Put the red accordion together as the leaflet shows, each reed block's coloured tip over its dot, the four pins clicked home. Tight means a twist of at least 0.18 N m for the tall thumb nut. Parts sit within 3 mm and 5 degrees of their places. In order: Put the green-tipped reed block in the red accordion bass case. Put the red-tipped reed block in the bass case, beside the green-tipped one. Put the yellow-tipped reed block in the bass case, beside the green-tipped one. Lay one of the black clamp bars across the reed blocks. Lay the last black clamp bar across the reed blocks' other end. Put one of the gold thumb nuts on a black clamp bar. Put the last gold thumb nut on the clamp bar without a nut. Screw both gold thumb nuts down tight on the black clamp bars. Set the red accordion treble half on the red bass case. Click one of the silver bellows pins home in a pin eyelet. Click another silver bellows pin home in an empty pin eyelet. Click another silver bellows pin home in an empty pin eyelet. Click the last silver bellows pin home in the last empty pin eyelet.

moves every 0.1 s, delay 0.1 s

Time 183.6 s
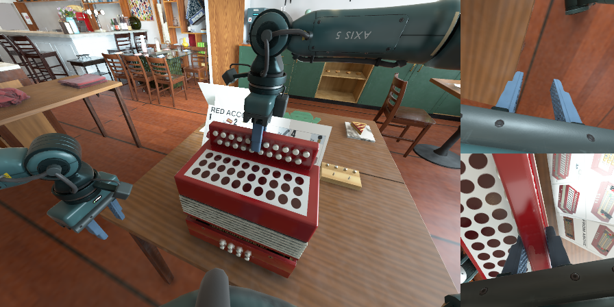C538 R513559333499600500539501592026e581504301 L426598304500600500470500405041e367537258 E496538

R500498498
R499498498
R499498498
R500498498
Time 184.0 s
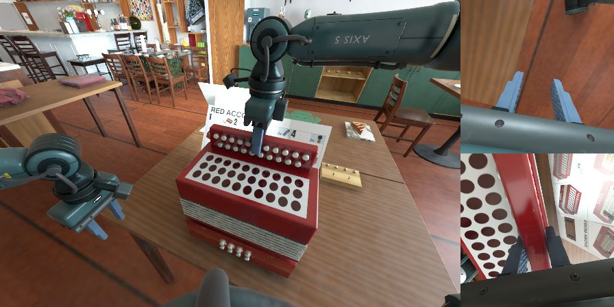C538 R513561333499600499538502592027e581504301 L426598304500600500470500405041e367537258 E496538

R500498498
R499498498
R500499498
R500498498
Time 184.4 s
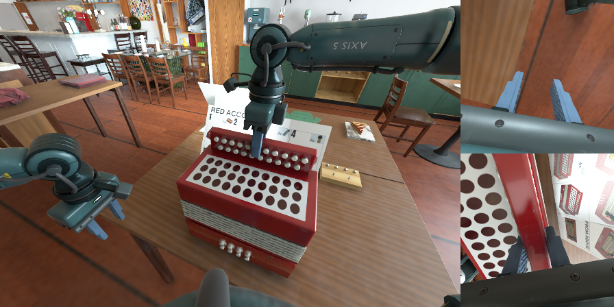C538 R513563334499600499538502592026e581505301 L425598304500600500470500405041e367537258 E496538

R500498498
R499498498
R499499498
R500500498
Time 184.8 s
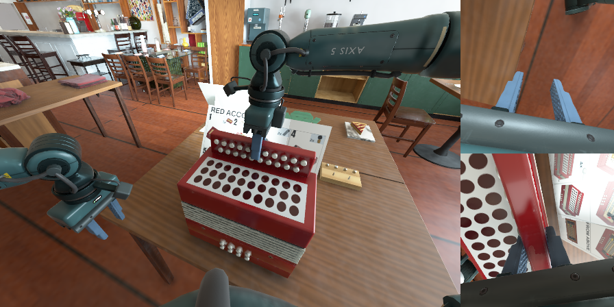C538 R513565334499600499538502592027e581506302 L425598304500600500470500405041e367537258 E496538

R500502498
R500493499
hold
hold
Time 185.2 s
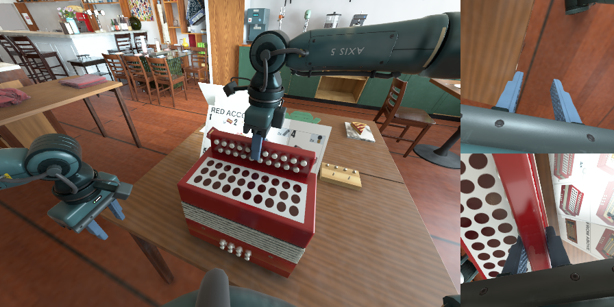C538 R513565334499600498538502592027e581506302 L425598304500600500470500405041e367537258 E496538

hold
hold
hold
R499500498501500500520
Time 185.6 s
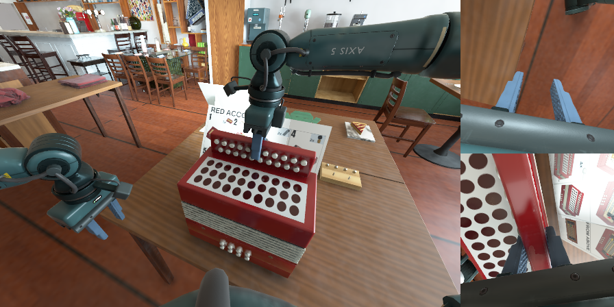C538 R513565334499600498538502592026e581506302 L425598304500600500470500405041e367537258 E496538

R499500497
R500500498498500500500
hold
hold
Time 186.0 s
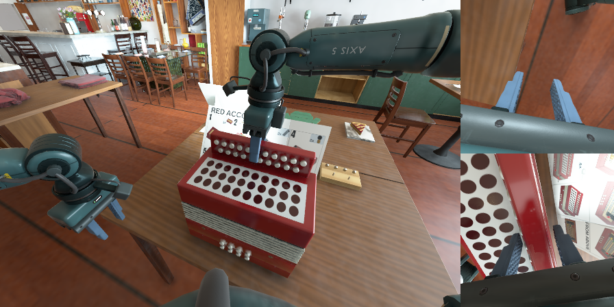C538 R512564333499600499538501592046e581505302 L425598304500600500470500405041e367537258 E496538

hold
hold
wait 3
R501501501
R501501502
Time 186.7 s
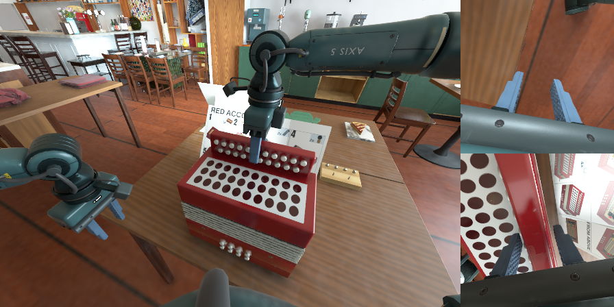C538 R513565333499600499538502592046e581506302 L426598305500600500470500405041e367537258 E496538

hold
hold
R500486500 L500486500
R501472500500499500500 L501472500500500500472
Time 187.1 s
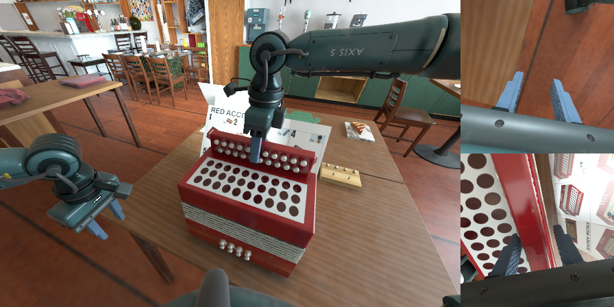C538 R513563334499600499538502592046e581505302 L425596304500600500470500405041e367536258 E496538

R509464502500495499500 L506459500500498499500
R520465504499490496500 L514453502499494497500
R536473509499482494500 L528456506499488494500
R548483513499475492480e516498491 L541465508499483492500e515482525
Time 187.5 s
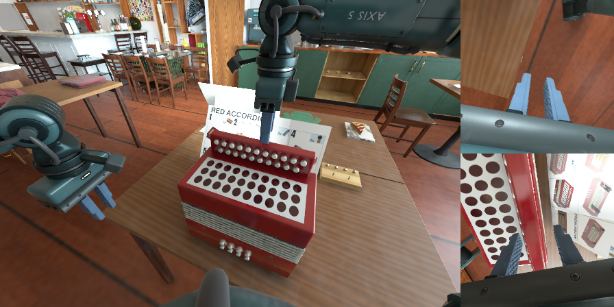C538 R521549336504600498524501597046e584502299 L432578306504600500479501402013e369531262 E496538

R554489516499472490500 L550472510499480490500e518483529
R552491515500473490500 L553475511499479489500e519484528
R543495512501477492500 L554480512500478488500e520488527
R535497510501481494500 L553483512502478488500e521488524
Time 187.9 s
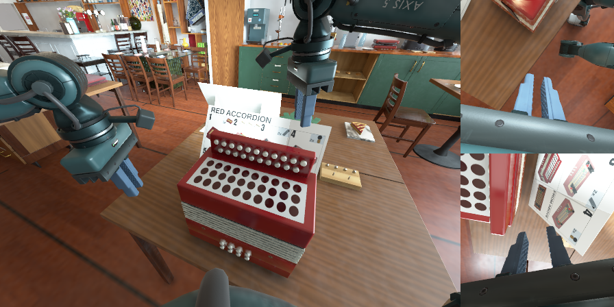C538 R542545342517599502487500599026e591503295 L453567310519598502509500400013e377524274 E496538

R535499511501481493500e514498488 L549488512502479489500e519490521
R539500513502479493500e516498485 L543492511503481490500e518492518
R542501514503477493500e521503484 L541496511503482491500e518493517
R542503513504477493500 L543498511504482491500e521492518
